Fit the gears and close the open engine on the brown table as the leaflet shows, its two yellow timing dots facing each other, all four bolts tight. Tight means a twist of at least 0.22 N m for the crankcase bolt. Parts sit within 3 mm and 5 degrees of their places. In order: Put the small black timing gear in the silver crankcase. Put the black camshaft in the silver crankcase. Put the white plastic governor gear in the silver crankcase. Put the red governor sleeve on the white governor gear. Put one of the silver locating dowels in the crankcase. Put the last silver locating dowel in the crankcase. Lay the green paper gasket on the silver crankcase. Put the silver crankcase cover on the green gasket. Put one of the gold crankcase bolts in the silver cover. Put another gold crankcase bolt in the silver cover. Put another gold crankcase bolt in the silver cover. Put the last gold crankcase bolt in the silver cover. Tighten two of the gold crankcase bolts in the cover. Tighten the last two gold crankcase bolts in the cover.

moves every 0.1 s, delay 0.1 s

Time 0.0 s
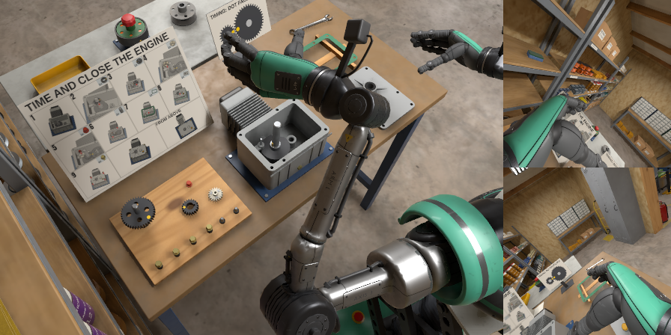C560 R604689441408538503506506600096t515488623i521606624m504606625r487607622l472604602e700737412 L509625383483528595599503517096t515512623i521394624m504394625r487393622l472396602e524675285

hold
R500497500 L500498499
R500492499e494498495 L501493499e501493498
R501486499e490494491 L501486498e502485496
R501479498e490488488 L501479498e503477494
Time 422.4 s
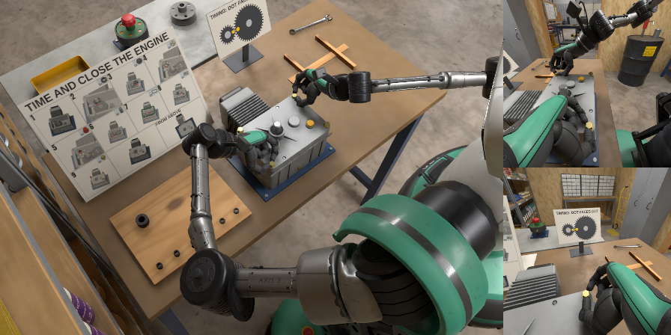C560 R532730438443582493488500599004t517534606i518563608m507545563r490542556l478542551e648686418 L516731385550582471451500413004t518465606i518438608m506455563r489457556l478458551e491680297

Lt500505501i500497500m500501506r500502506l501502505
Lt499503500m500500506r500502506l501501504
Lm500500506l501501506
R500500500500496499500t500499500 L502501500500495500500m500500505r501500504l500501505
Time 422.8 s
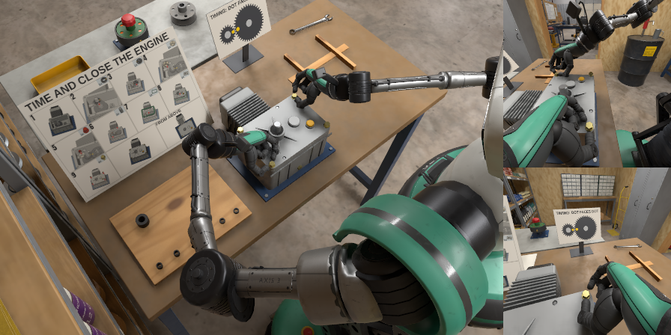C560 R532730438443582493488500599009t517531606i517565608m507545563r490542556l478542551e648686418 L516731385550582472451500413011t518471607i518434608m506456569r490460561l479460554e491680297

R500501502500489499500 L503502499499488500500t500501500i500501500r501500504l500501505
R500501502500483500500 L503502497499482500500r500500505l500500504
R500500502499481500500t499500500 L502502496499480500500m500500501r500499504
R500500501499481500500 L500502497500479500500r500499503
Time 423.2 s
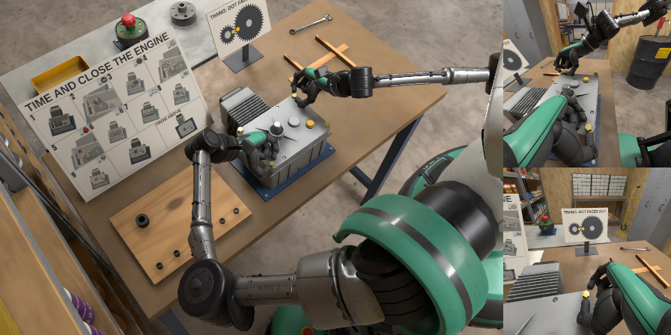C560 R532730438445582486475500597010t518530606i517565608m507545563r490542556l478542551e650683420 L517731385553582479463500407011t517472607i518434608m506456573r490460566l479461560e491680291

R500500502500481500500t499500499 L499502498500479499500l500500499
R500500502500481500500 L499503498499479499500
R499500502500481500500 L500503497499479499500
R499500502500481500500 L500503497499479499500l500500499
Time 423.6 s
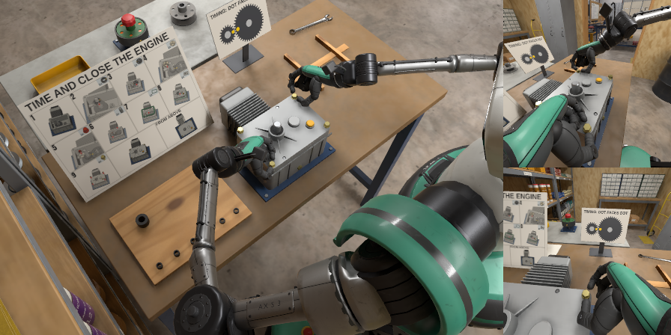C560 R532730438451582472451500587009t517531605i517565607m507545563r490542556l478542551e652677423 L517731385557582495491500400011t517472607i518435608m506456574r490459569l479461561e490678281

R499500501500481500500t500501501e495479512 L500503497499480499500r500500499
R500499502500486501500 L500502498499480499500r500500498
L500502498500479500500i499499500
L501502498500479500500r500500498
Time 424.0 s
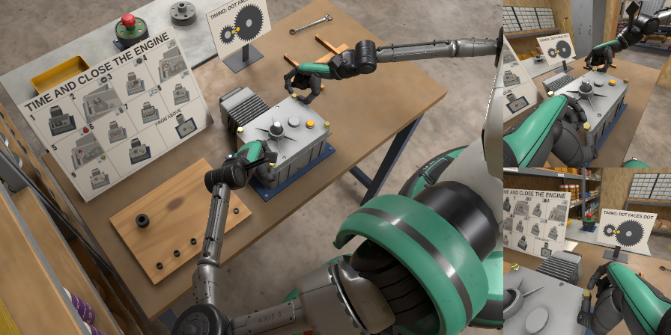C560 R532730438459582461431500572009t517531606i517565608m507545563r490542556l478542551e650670427 L517731384556582510519499402011t517472607i518435607m506456574r490459568l478461560e490675273

L501502498500480500500i499499501r500501498
L501502498499480499500i499499501
L501502498499479499500
L501502498499479500500i499499502
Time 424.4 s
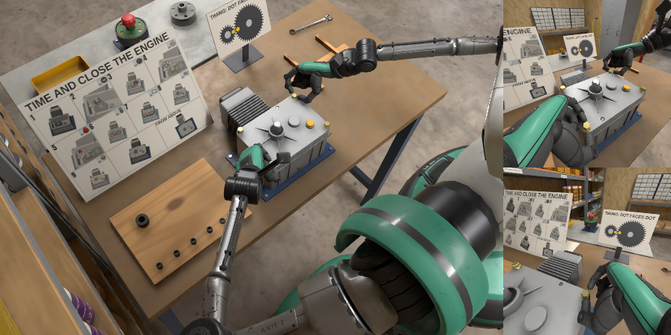C560 R532730438459582460430500571009t517532606i517565608m507545563r490542556l478542551e651670427 L517731384551582527548500412011t517472607i518435607m506456574r490460566l478461560e493677266

L500502498500479500500
L500502498500479500500
L501502499500479500500e517519497
L501503499499479500500
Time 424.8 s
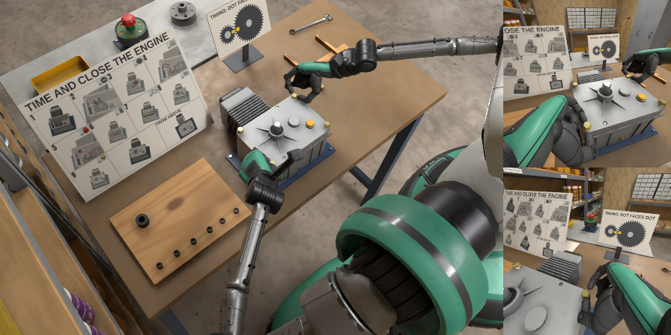C560 R532730438459582460430500571008t517532606i517565608m507545563r490542556l478542551e651670427 L517731384542582539568500427011t517472607i517435608m506456574r490460566l478461560e498682263

L500503499499479500500
Rt500498500m500499505r500500503l501498504 L500502499499479500500
Rt500497500m500499506r500499503l500499503 L501502498500479500500i499499500
Rm500499506l500499502 L501502499500484500500
